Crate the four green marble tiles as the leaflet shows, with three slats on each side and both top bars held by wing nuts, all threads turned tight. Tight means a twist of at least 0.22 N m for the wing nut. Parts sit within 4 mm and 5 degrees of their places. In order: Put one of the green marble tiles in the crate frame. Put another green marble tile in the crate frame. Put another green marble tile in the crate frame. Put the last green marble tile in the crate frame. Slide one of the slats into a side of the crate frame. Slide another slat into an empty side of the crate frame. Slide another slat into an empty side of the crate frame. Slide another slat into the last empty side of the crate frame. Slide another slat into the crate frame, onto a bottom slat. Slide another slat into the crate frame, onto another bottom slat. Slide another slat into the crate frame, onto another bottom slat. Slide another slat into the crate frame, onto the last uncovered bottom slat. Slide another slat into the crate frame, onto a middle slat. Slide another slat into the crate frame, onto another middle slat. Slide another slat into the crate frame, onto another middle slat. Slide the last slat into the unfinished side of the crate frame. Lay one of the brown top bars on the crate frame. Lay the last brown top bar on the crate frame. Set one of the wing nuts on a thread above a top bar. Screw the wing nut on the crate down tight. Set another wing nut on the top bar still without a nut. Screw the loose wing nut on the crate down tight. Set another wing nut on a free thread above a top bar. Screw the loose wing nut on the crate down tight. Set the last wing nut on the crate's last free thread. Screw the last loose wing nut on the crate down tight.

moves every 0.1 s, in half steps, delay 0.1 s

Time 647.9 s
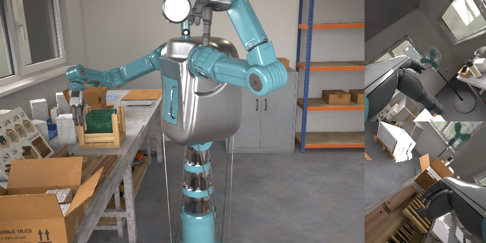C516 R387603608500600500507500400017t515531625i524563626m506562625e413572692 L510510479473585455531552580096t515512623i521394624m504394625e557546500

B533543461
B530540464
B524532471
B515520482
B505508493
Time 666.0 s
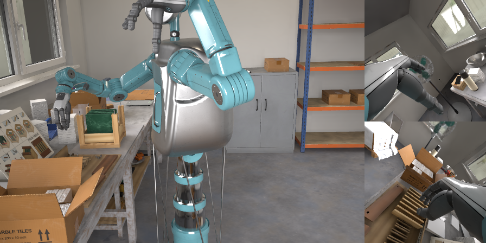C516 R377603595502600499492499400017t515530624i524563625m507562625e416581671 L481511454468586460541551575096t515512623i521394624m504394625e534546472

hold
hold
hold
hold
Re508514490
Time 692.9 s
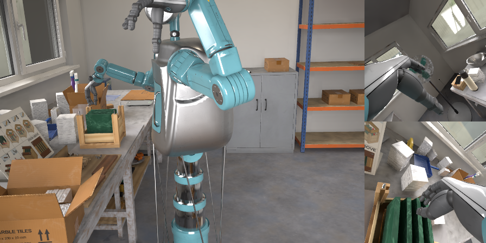C516 R371609729507600496414508551017t515530625i524563626m507562625e458581721 L481511454468586460541551575096t515512623i521394624m504394625e534546472

R503500431503442510500
R503502431500442508500
R501500432500442506500
R502502427499444504500
R502506404499460502500
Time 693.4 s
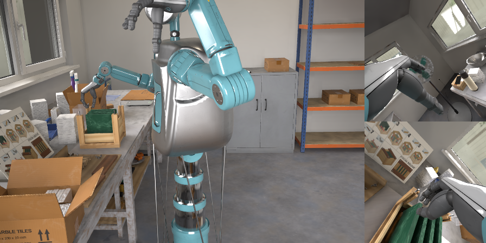C516 R371609711501600500400501501017t515530625i524563626m507562625e463583721 L481511454468586460541551575096t515512623i521394624m504394625e534546472

R502512380498478501500
R502522365
R502530363
R502534365
R501536368500496500500
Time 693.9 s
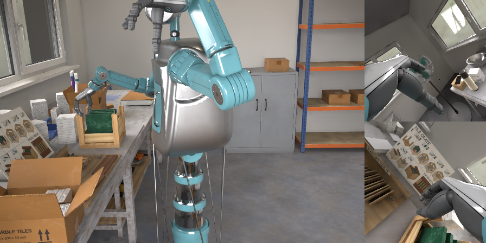C516 R371615679500600500401500486017t515530625i524563626m507562625e456591712 L481511454468586460541551575096t515512623i521394624m504394625e534546472

R502538371500480500500
R502538373498464501500
R504536379498452501500
R502534382497444503500
R503534384494440508500
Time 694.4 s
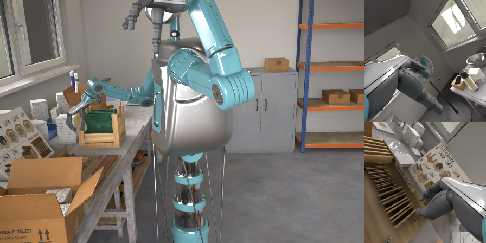C516 R372624646500600500408500460017t515530625i524563626m507562625e447597698 L481511454468586460541551575096t515512623i521394624m504394625e534546472

R503534385492440510500
R504534387490442511500
R502534388488442509500
R502536388486442510500
R502536388486442508500
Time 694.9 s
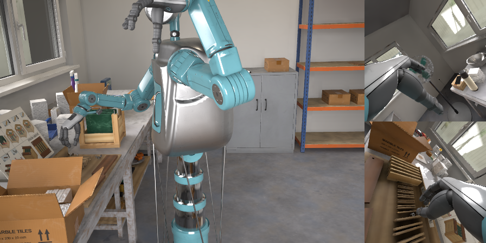C516 R372633616494599491442489419017t515530625i524563626m507562625e439600686 L481511454468586460541551575096t515512623i521394624m504394625e534546472

R502534390485444506500
R501534392485446506500
R500536405486450504500
R500536419488458503500
R500538444494474502500
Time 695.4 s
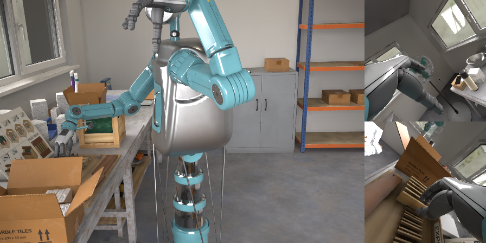C516 R373642588497597476486476404017t515530625i524563626m507562625e429597665 L481511454468586460541551575096t515512623i521394624m504394625e534546472

R501538465498488501500
R500526485
R499510496
hold
hold
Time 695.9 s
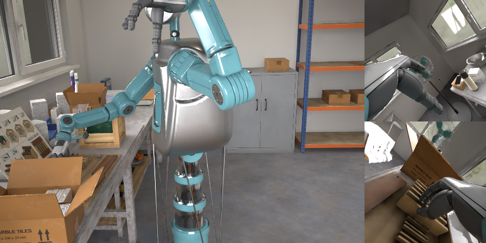C516 R373648581499597474495474404017t515530625i524563626m507562625e428596658 L481511454468586460541551575096t515512623i521394624m504394625e534546472

hold
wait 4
R502502499499500502500
R502512499
R502520499
R502522499
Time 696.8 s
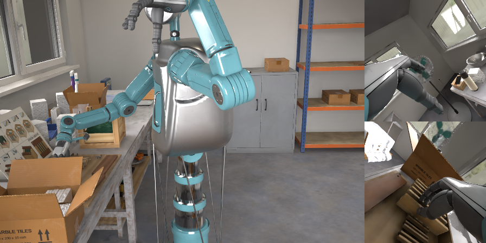C516 R373650581498596474495474404017t515530625i524563626m507562625e429597657 L481511454468586460541551575096t515512623i521394624m504394625e534546472

R500520500
R499516502
R499510502t500506500i500497500m500498501
R500504500t500508500i500495500m500496501
Rt500508499i500494500m500495500
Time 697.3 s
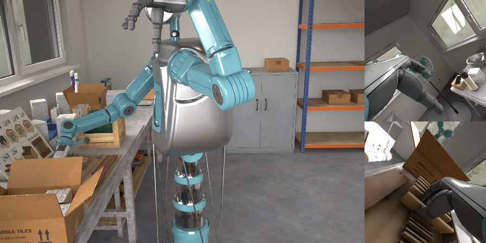C516 R373654581498596474495473404011t515535625i524560626m507561626e429597656 L481511454468586460541551575096t515512623i521394624m504394625e534546472

Rt500507500i500494500m500494500
Rt500501500i500499500m500494500
Rt501506498i499497499m499498499
Rt501512496i499495498m499497497
Rt502516494i498493497m499495496
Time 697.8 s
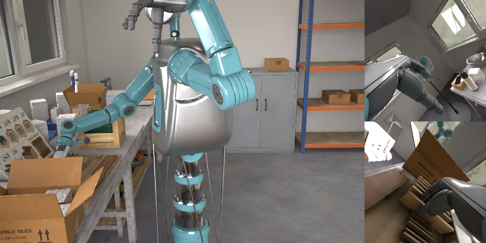C516 R373654581498596474495474404005t515537625i524557626m506557626e429597656 L481511454468586460541551575096t515512623i521394624m504394625e534546472

hold
R500494500504502499500
R499486498510502499500t501513495
R499478496522500498500
R498474494531500498500
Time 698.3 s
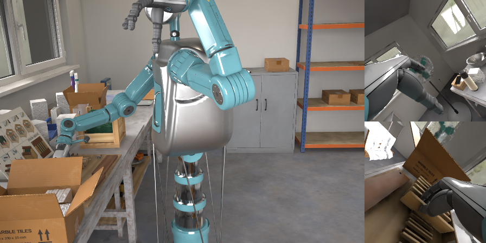C516 R373652581499598481494481402004t515538624i523557625m506557625e427596656 L481511454468586460541551575096t515512623i521394624m504394625e534546472

R498462499527504499500
R499452511518510499500
R495450543512520499500
R491452575508526498500
R489450602504532499500
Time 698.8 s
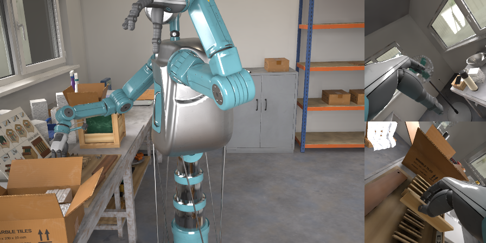C516 R372640590499600498481498402004t514538624i523557625m506557625e425593664 L481511454468586460542551575096t515512623i521394624m504394625e534546472

R488446615501536502500
R486444621499538502500
R487442623499538502500
R485442624501538502500
R487442623501538502500
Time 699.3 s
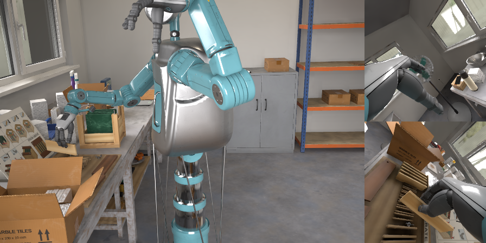C516 R368626621496600499450497414004t514538624i523557625m506557625e432591691 L481511454468586460542551575096t515512623i521394624m504394625e534546472

R487442623499538502500
R487444623499538502500
R485444624501538504500e536468567
R485444624501538504500
R487444623501538502500
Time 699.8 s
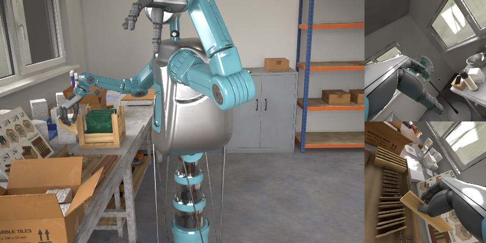C516 R365611653493600500424494436004t514538624i523557625m506557625e442583711 L481511454468586460541551575096t515512623i521394624m504394625e534546472

R487446623501538502500
R486456628503538503500
R484466630503538503500
R485480632503540503500
R485490634503540503500
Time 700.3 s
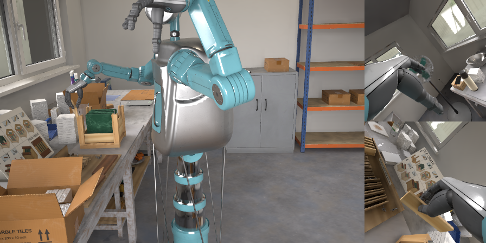C516 R361601687491599504406492466004t514538624i523557625m506557625e451571724 L481511454468586460541551575096t515512623i521394624m504394625e534546472

R485498634503538503500
R484500630502536501500
R485502618502532501500
R488506598502528501500
R493518568502518501500
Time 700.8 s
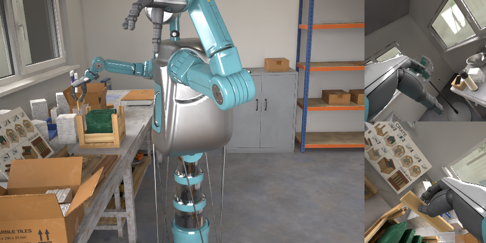C516 R357601719491599508401491496004t514538624i523557625m506557625e456566727 L481511454468586460541551575096t515512623i521394624m504394625e534546472

R497528542
R497522519
hold
R499500498502500501500
hold
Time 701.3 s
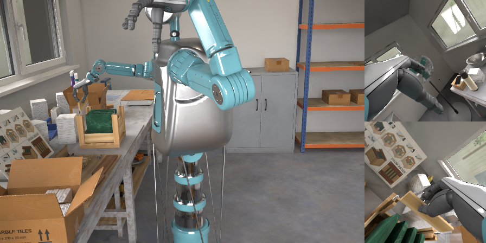C516 R356605724491599509400491499004t514538624i523557625m506557625e456567727 L481511454468586460541551575096t515512623i521394624m504394625e534546472

hold
R500500500
R500506500498502501500
R502516499496502499500
R504522499496502499500
R502520499498502501500
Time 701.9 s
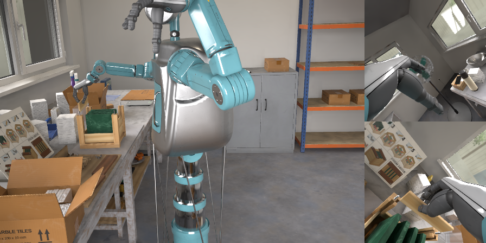C516 R357607724491599508400491500004t514538624i523557625m506557625e457569727 L481511454468586460541551575096t515512623i521394624m504394625e534546472

R502514499
R499510498
R499508496
R499508496
R501508498498500501500
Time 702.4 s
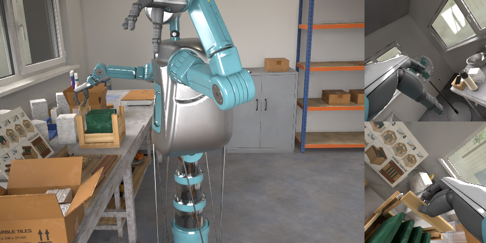C516 R357610724490599507400490501004t514538624i523557625m506557625e457570726 L481511454468586460541551575096t515512623i521394624m504394625e534546472

R502510499
R501514502496500499500
R499522502496500499500
R499520502496500501500
R501510502498500501500
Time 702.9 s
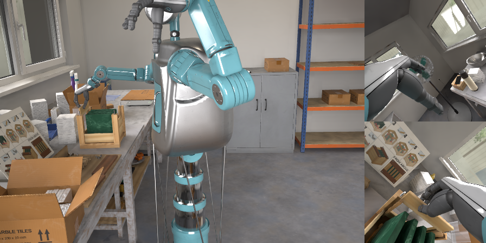C516 R357614724490599504400490501004t514538624i523557625m506557625e458572725 L481511454468586460541551575096t515512623i521394624m504394625e534546472

hold
hold
hold
R499510498500500494500
R499518498498500486500
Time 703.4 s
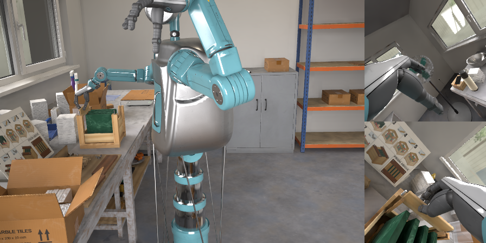C516 R357615724492600504400492501004t514538624i523557625m506557625e457573725 L481511454468586460541551575096t515512623i521394624m504394625e534546472

R497520497498500478500
R497520497499500471500
R495522497497498464500
R493526498498498459500
R489530499497498455500
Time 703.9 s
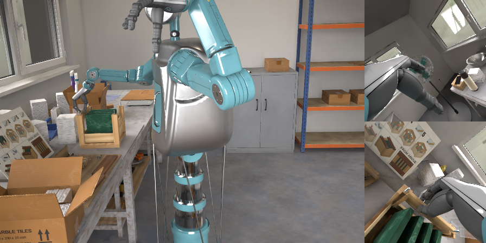C516 R357621724518598501402518500005t514537624i523557625m506557625e443572718 L481511454468586460541551575096t515512623i521394624m504394625e534546472

R491532498497500455500
R495538495498500468500
R499548496500498484500
R501554498i500495499m500496499
R501552498501500496500
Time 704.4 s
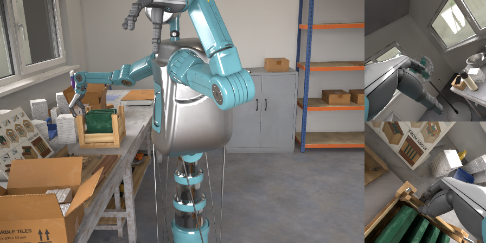C516 R356630724540592500408540499006t514536625i523556625m506557624e427570706 L481511454468586460542551575096t515512623i521394624m504394625e534546472

R503542497501500498500
R503532497
R503522497
hold
hold
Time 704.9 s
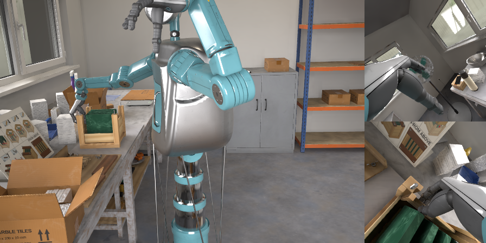C516 R356636724540592500408540500006t514536625i524557626m506557625e425571703 L481511454468586460541551575096t515512623i521394624m504394625e534546472

hold
R499506496t501508498i499497499m500498499
R497502497t501500500i500499500m500499500
R497484497t500499500i500501500m500501500
R499462498t500499500i500502500m500502500
R500434500t500499499i500503500m500503500
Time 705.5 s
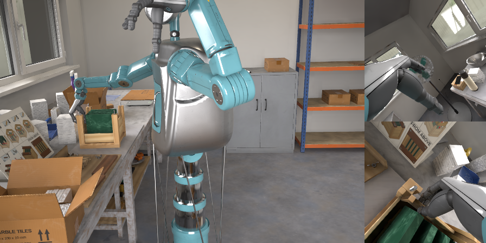C516 R355633723540591500409540499009t514533625i524557626m506558625e425570704 L481511454468586460541551575096t515512623i521394624m504394625e534546472

R502416499500498500500t500500499i500502500m500502500
R502400485498490509500t501497500i500505500m500505501
R507398463498480517500i500504500m500503501
R513430424498472523500t501498500
R519470390495466528500
